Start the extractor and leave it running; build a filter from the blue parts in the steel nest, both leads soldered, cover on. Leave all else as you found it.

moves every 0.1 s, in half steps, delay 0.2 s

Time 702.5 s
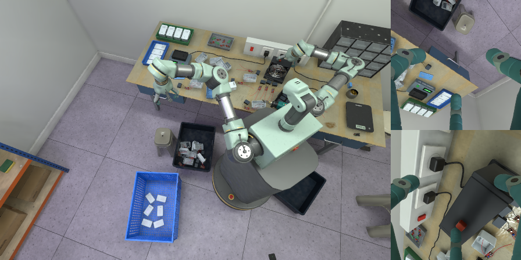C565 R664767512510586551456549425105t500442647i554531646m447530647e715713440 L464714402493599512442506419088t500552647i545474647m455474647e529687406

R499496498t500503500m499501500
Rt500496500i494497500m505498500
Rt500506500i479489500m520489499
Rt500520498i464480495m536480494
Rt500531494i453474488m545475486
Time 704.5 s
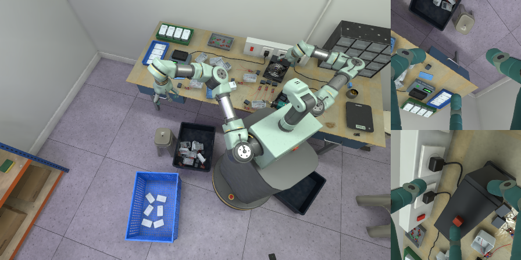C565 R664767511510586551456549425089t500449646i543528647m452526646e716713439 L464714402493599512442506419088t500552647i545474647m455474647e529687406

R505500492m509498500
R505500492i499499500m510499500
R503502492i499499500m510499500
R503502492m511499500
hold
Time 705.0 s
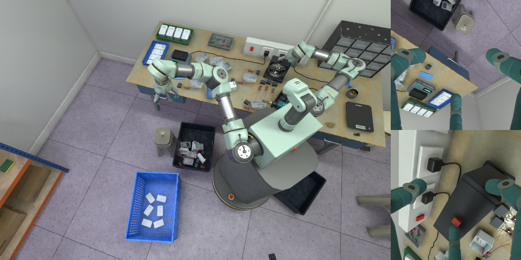C565 R665768510509586551456549425088t500449646i544525647m452525647e717714438 L464714402493599512442506419088t500552647i545474647m455474647e529687406

Rm511500500
Rm512500499
hold
Ri497501500m512501499
Rm512501500
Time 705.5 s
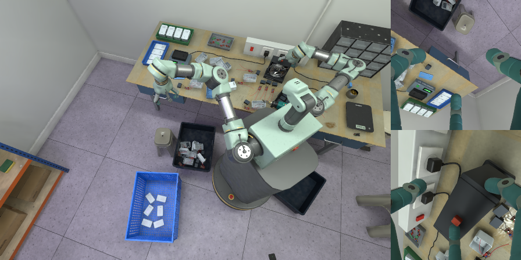C565 R665768510509586551456549425087t500449646i545524647m454524646e717714438 L464714402493599512442506419088t500552647i545474647m455474647e529687406

Ri496502500
Rm512501500
hold
R502500495m513501499
Ri495503499
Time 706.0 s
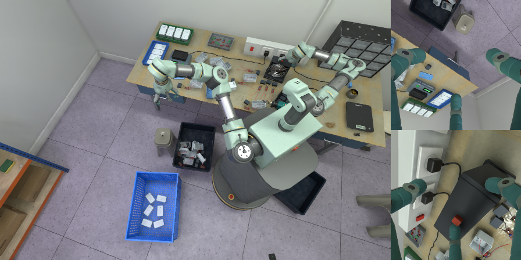C565 R665768510509586551456549425087t500449646i545524647m455525647e717714438 L464714402493599512442506419088t500552647i545474647m455474647e529687406

Rt500499500i496503499m512502499
Rt500490500i503508500m504507500
Rt500487500i508511500m498510501
Ri509511500m496511501
R500500496499500498500i507504500m495511501
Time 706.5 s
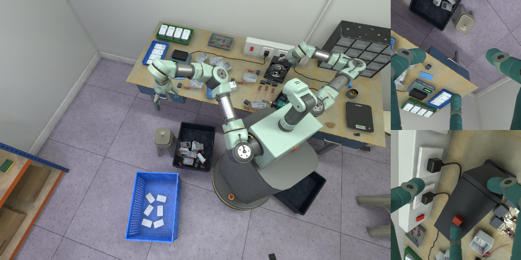C565 R665768510509585551455549425097t500441647i549531647m455526647e717714438 L464714402493599512442506419088t500552647i545474647m455474647e529687406

Ri503498500m494512500
Rm494512499
R497504497i500497500m493512499
Rm493511498
Rm493510498
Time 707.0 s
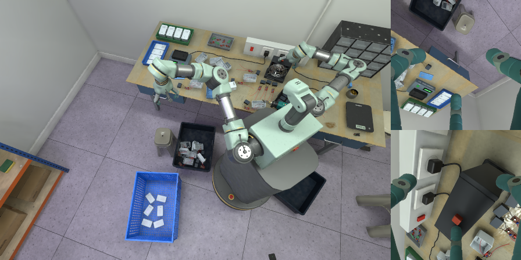C565 R666767510509585551455549426109t500436646i556533646m449531647e717714438 L464714402493599512442506419088t500552647i545474647m455474647e529687406

R499504496
R499502496m495509499
R497498499
R496490500m497507499
R493478505
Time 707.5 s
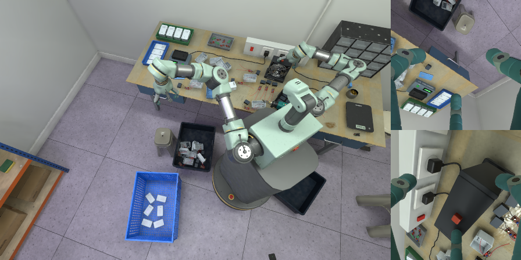C565 R666767510509586551455549426114t500436646i556532646m443535646e717714438 L464714402493599512442506419088t500552647i545474647m455474647e529687406

R493466503m500503500
R492454501m502497501
R491448486m503493501
R489444472m503493501
R490448461
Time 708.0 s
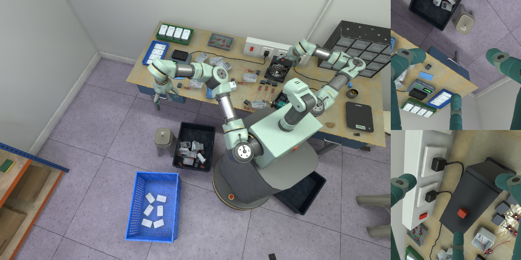C565 R664762510510586551456549425115t500436646i556532646m443537646e716713439 L464714402493599512442506419088t500552647i545474647m455474647e529687406

R490456461
R493470471
hold
hold
hold
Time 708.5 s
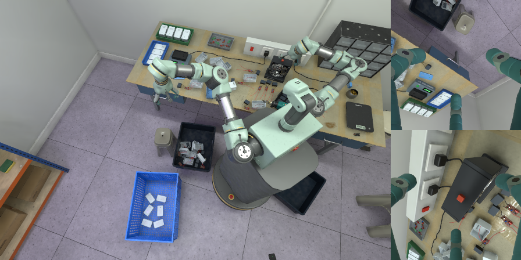C565 R663754505510586551456550425112t500436646i556532646m444532647e717712438 L464714402493599512442506419088t500552647i545474647m455474647e529687406

hold
hold
hold
R499496496
hold
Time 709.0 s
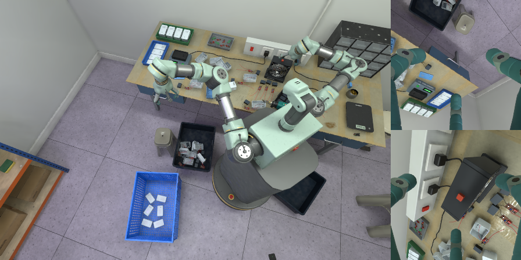C565 R663754504510586551456549425112t500436646i556532646m444532647e717712438 L464714402493599512442506419088t500552647i545474647m455474647e529687406

hold
R499496496
hold
hold
hold
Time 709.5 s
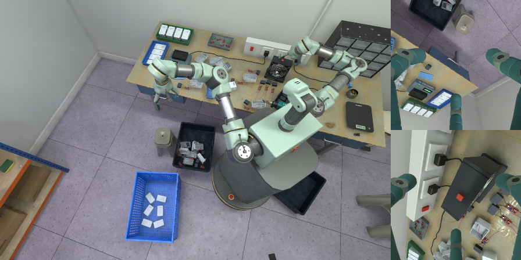C565 R663754504510586551456549425112t500436646i556532646m444532647e717712438 L464714402493599512442506419088t500552647i545474647m455474647e529687406

hold
hold
hold
hold
hold
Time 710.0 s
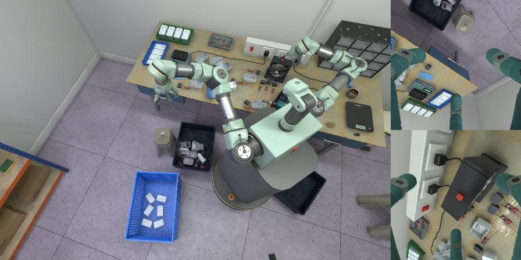C565 R663754504510586551456549425112t500436646i556532646m444532647e717712438 L464714402493599512442506419088t500552647i545474647m455474647e529687406

hold
hold
hold
hold
hold
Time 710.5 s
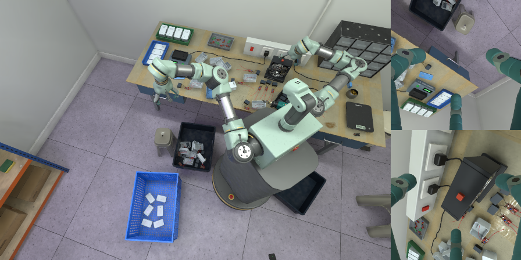C565 R663754504510586551456549425112t500436646i556532646m444532647e717712438 L464714402493599512442506419088t500552647i545474647m455474647e529687406

hold
hold
hold
hold
hold
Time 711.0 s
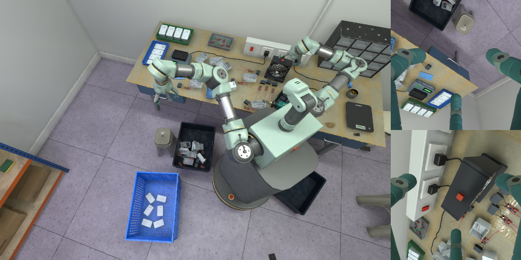C565 R663754504510586551456549425112t500436646i556532646m444532647e717712438 L464714402493599512442506419088t500552647i545474647m455474647e529687406

hold
hold
hold
hold
hold
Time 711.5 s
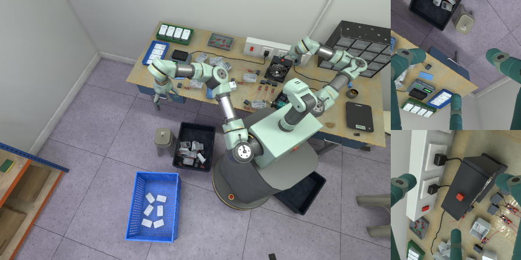C565 R663754504510586551456549425112t500436646i556532646m444532647e717712438 L464714402493599512442506419088t500552647i545474647m455474647e529687406

hold
hold
hold
hold
hold
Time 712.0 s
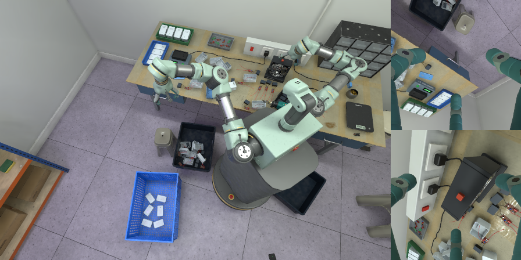C565 R663754504510586551456549425112t500436646i556532646m444532647e717712438 L464714402493599512442506419088t500552647i545474647m455474647e529687406

hold
hold
hold
hold
hold
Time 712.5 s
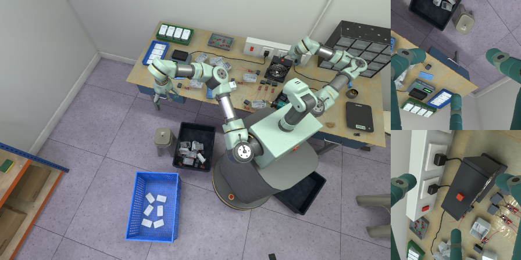C565 R663754504510586551456549425112t500436646i556532646m444532647e717712438 L464714402493599512442506419088t500552647i545474647m455474647e529687406

hold
hold
hold
hold
hold
